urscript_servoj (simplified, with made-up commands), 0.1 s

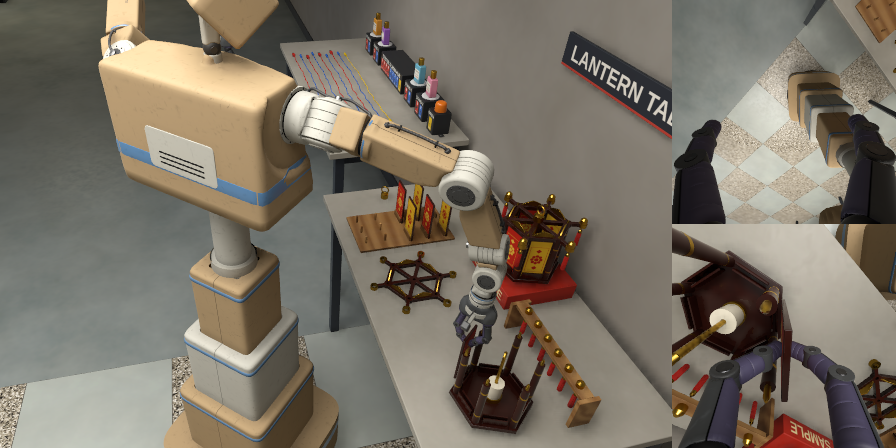R joints 52 80 -128 71 -14 14 12, 126 -639 168, 0 3 -100, 14 99 3, 0, tips 0 -8 145, 0 9 146. L joints 132 38 -112 111 -83 32 -111, 352 280 572, 0 0 -100, 0 -100 0, 126, tips 0 75 146, 0 -74 147. Torso joints 761. Base. Camera -824 -775 1231, 69 38 -62, 50 -86 2
right: servoj([0.9114, 1.3897, -2.2405, 1.2347, -0.2504, 0.2394, 0.2047])
right: rq_move(255)
right: set_thumb([0.000, -0.008, 0.145])
right: set_index([0.000, 0.009, 0.146])
left: servoj([2.3055, 0.6625, -1.9563, 1.9449, -1.4566, 0.5581, -1.9389])
left: rq_move(0)
left: set_thumb([0.000, 0.075, 0.146])
left: set_index([0.000, -0.074, 0.147])
set_torso([0.761])
set_base([0.000, 0.000, 0.0000])

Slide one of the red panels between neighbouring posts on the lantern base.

right: servoj([0.9037, 1.3872, -2.2409, 1.2161, -0.2435, 0.2558, 0.2036])
right: set_thumb([0.000, 0.012, 0.134])
right: set_index([0.000, -0.021, 0.128])
set_base([0.000, 0.000, -0.0001])
